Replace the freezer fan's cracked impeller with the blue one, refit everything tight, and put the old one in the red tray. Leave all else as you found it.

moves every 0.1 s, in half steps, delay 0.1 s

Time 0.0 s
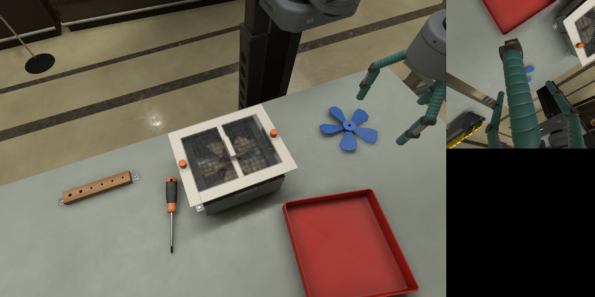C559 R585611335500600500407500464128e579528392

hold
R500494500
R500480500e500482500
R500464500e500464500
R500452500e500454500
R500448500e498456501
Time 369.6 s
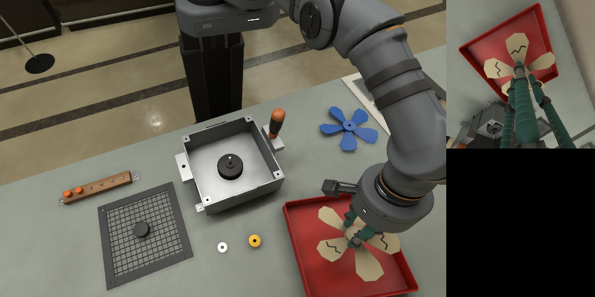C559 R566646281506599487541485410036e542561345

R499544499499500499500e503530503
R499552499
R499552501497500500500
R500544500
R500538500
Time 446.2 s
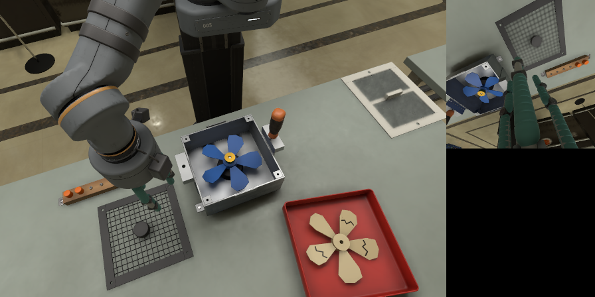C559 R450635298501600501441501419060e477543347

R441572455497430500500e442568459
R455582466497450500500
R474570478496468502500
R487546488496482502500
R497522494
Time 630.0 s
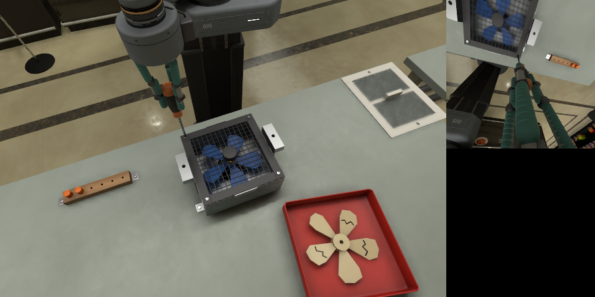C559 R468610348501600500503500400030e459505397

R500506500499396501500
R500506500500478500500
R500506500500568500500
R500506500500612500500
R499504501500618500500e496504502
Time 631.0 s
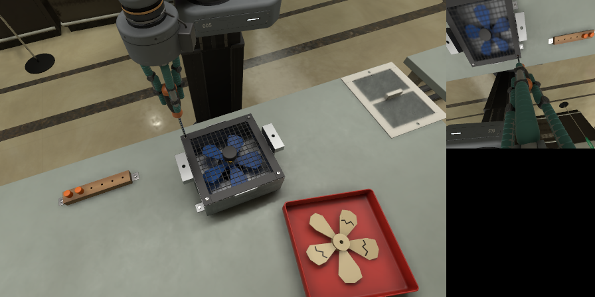C559 R468610348500600500423500436030e459505397

R500504500500620500500
R500504500499620499500
R500504500499622499500
R500504500500622500500
R501504499500620500500e497506500
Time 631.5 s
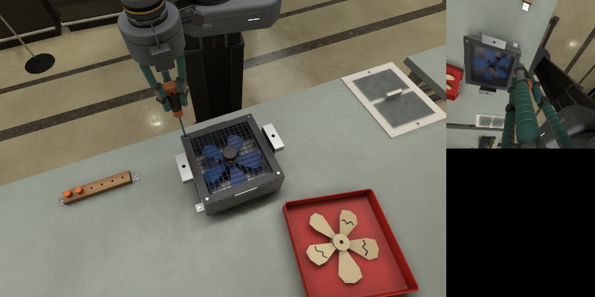C559 R468610349500600500408500539030e459504397

R500504500500620500500
R499504501499620499500
R500504500499622499500
R501504499500622500500
R500504497500620500500
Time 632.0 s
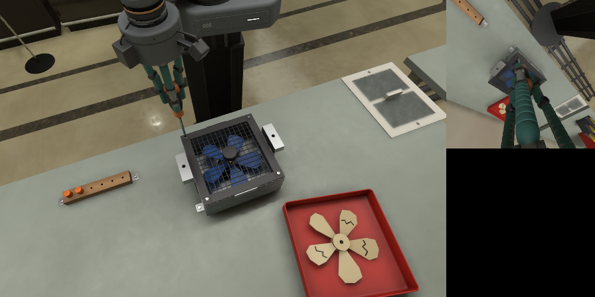C559 R468610348500600500493500600030e459505397

R499504499500620500500
R499504499500620500500
R500504500500622500500
R500504500500620500500
R499504499500612500500
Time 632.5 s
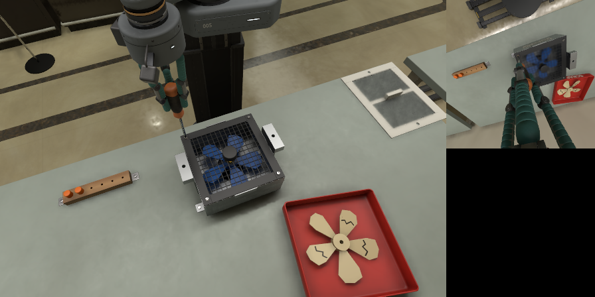C559 R469610348500600500585500552030e460504397

R499504499500572500500
R500504500500528500500
R500504500
R500504500500502500500
hold
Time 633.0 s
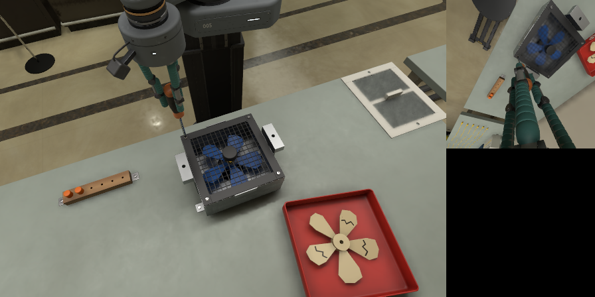C559 R469610348500600500599500512030e460504396

R500500500
R500498500500492500500
R500496500500452500500
R500496500500408500500
R499498501500386500500
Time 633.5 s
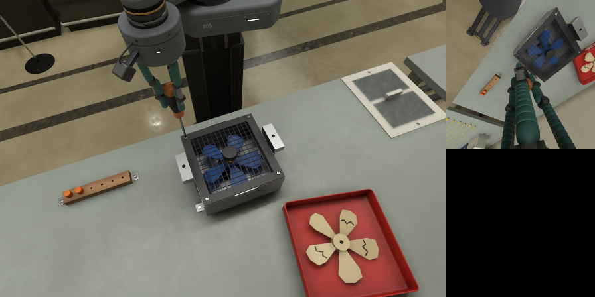C559 R469610348500600500589500545030e460504397

R499500501500382500500
R500500500500382500500
R500500500500382500500
R500500500500382500500
R500500500500382500500e492506506
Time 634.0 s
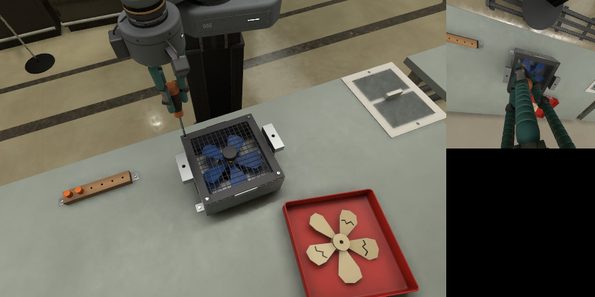C559 R468610348500600500501500600030e460504397

R500500500500382500500
R499500501499382499500
R499500501499382499500
R500500500500380500500
R500500500500382500500
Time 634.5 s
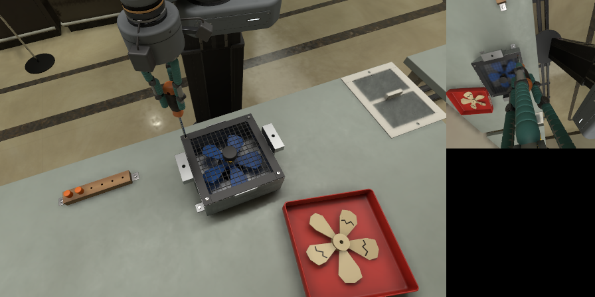C559 R468610348500600500411500546030e459505398

R500500500500382500500
R500500500500382500500
R500500500500382500500
R500500500500382500500
R500500500500382500500
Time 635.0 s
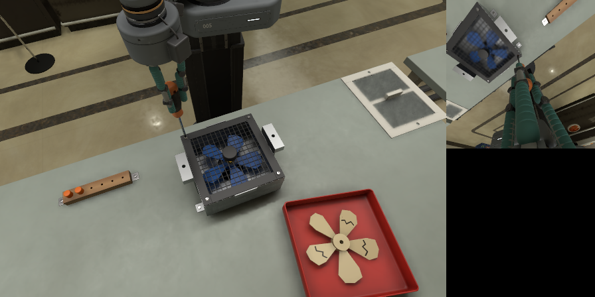C559 R468610348500600500418500442030e459505398

R500500500500382500500
R501500499500380500500
R501500499500380500500
R501500499500382500500
R500504500500382500500
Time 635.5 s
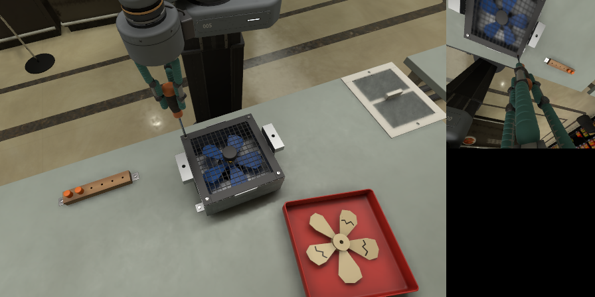C559 R468610348500600500514500401030e459505397

R500506500500398500500
R500506500500478500500
R500506500500566500500e497506500
R500506500501610499500
R499504501501620499500
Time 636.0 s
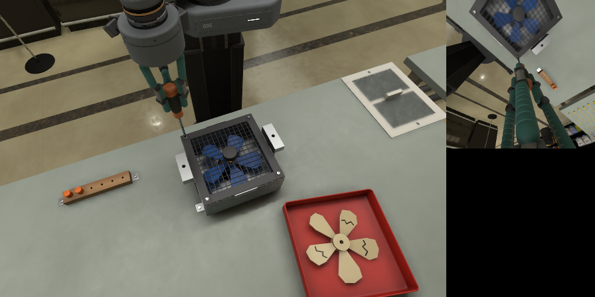C559 R468610348500600500512500401030e458506397

R499504501501620499500
R501504501501620499500
R501504501500620500500
R501504501500620500500
R500504500501620499500
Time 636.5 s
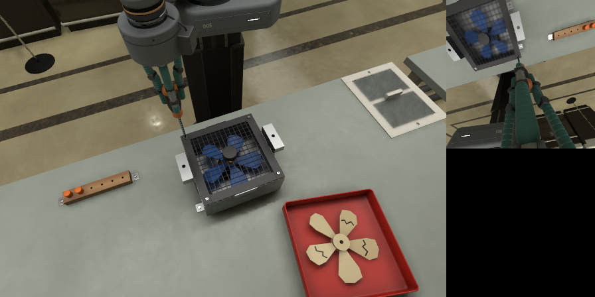C559 R468610348500600500417499444030e459505397

R500504500500622497500
R500504500499620499500e497504503
R501504501500620500500
R500504500499620499500
R500504500499620499500
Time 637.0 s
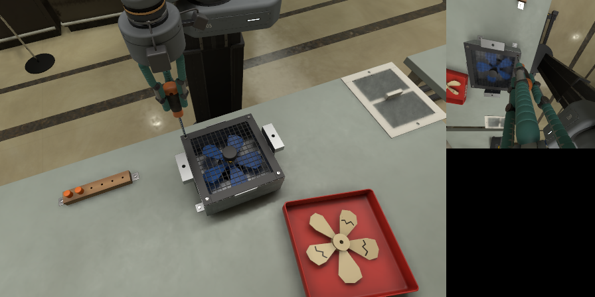C559 R468610349500600500413500549030e459505398

R501504499501620499500
R501504499501620499500
R501504499500622500500
R500504500500622500500
R500504500500620500500e497502500
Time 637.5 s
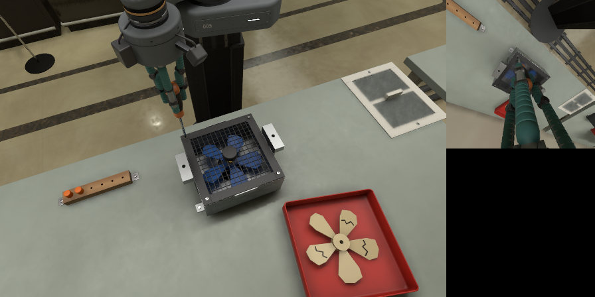C559 R469610348500600500504500600030e460504397

R499504499500620500500
R499504499500620500500
R499504499500620500500
R500504500500620500500
R500504500500612500500
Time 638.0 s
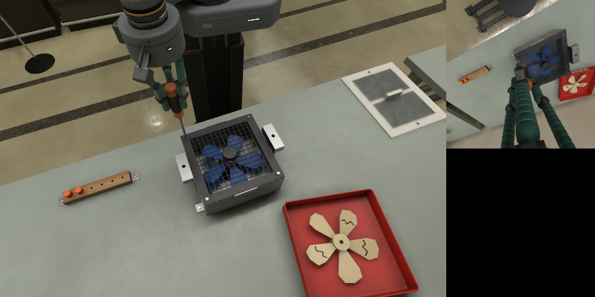C559 R469610348500600500591500542030e460504397

R500504500500572500500
hold
hold
hold
R500500500
R500496500500494500500
